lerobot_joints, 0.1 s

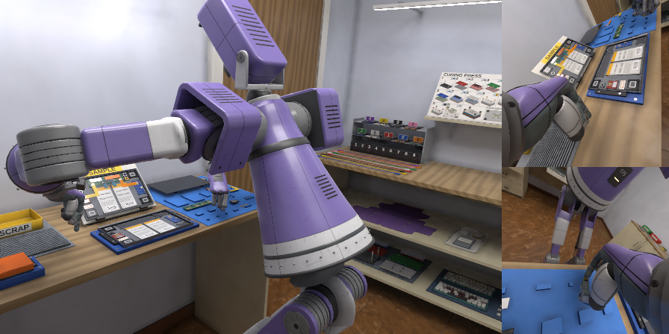R joints 100 47 -97 104 112 -75 -96, 358 -132 824, 0 -1 -100, -83 56 0, 3, tips 17 33 107, 18 58 108, 6 44 67, -10 41 59. L joints 50 89 -42 109 106 -39 -38, 426 348 876, 0 -1 -100, -71 71 -1, 0, tips 21 -44 80, 17 -47 124, 7 -43 74, -10 -40 66. Torso joints 414. Base. Camera -536 728 1316, 64 -72 -25, -74 -67 5
{"right_j1.pos": 100.5, "right_j2.pos": 47.3, "right_j3.pos": -96.9, "right_j4.pos": 104.3, "right_j5.pos": 111.6, "right_j6.pos": -75.1, "right_j7.pos": -96.0, "right_grip.pos": 3, "right_thumb_x.pos": 17.5, "right_thumb_y.pos": 33.2, "right_thumb_z.pos": 106.7, "right_index_x.pos": 18.3, "right_index_y.pos": 57.9, "right_index_z.pos": 108.1, "right_middle_x.pos": 6.4, "right_middle_y.pos": 43.6, "right_middle_z.pos": 66.7, "right_ring_x.pos": -9.9, "right_ring_y.pos": 41.3, "right_ring_z.pos": 59.3, "left_j1.pos": 49.7, "left_j2.pos": 89.3, "left_j3.pos": -41.8, "left_j4.pos": 109.3, "left_j5.pos": 106.1, "left_j6.pos": -39.3, "left_j7.pos": -37.9, "left_grip.pos": 0, "left_thumb_x.pos": 20.9, "left_thumb_y.pos": -44.0, "left_thumb_z.pos": 80.3, "left_index_x.pos": 17.4, "left_index_y.pos": -46.7, "left_index_z.pos": 124.2, "left_middle_x.pos": 6.6, "left_middle_y.pos": -43.3, "left_middle_z.pos": 73.9, "left_ring_x.pos": -9.7, "left_ring_y.pos": -39.9, "left_ring_z.pos": 66.1, "t1.pos": 414.1, "forward.pos": 0.0, "left.pos": 0.0, "turn_left.pos": 0.0}

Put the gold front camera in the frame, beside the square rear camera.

{"right_j1.pos": 100.2, "right_j2.pos": 45.6, "right_j3.pos": -96.0, "right_j4.pos": 102.8, "right_j5.pos": 112.3, "right_j6.pos": -73.0, "right_j7.pos": -91.5, "right_grip.pos": 1, "right_thumb_x.pos": 17.5, "right_thumb_y.pos": 36.5, "right_thumb_z.pos": 104.5, "right_index_x.pos": 18.5, "right_index_y.pos": 55.2, "right_index_z.pos": 106.6, "right_middle_x.pos": 6.3, "right_middle_y.pos": 43.6, "right_middle_z.pos": 67.1, "right_ring_x.pos": -9.9, "right_ring_y.pos": 41.3, "right_ring_z.pos": 59.2, "left_j1.pos": 49.7, "left_j2.pos": 89.3, "left_j3.pos": -41.8, "left_j4.pos": 109.2, "left_j5.pos": 106.2, "left_j6.pos": -39.3, "left_j7.pos": -38.0, "left_grip.pos": 0, "left_thumb_x.pos": 21.8, "left_thumb_y.pos": -44.3, "left_thumb_z.pos": 80.4, "left_index_x.pos": 16.9, "left_index_y.pos": -47.9, "left_index_z.pos": 124.9, "left_middle_x.pos": 6.6, "left_middle_y.pos": -43.3, "left_middle_z.pos": 73.8, "left_ring_x.pos": -9.4, "left_ring_y.pos": -40.6, "left_ring_z.pos": 66.3, "t1.pos": 414.1, "forward.pos": 0.0, "left.pos": -0.1, "turn_left.pos": 0.0}
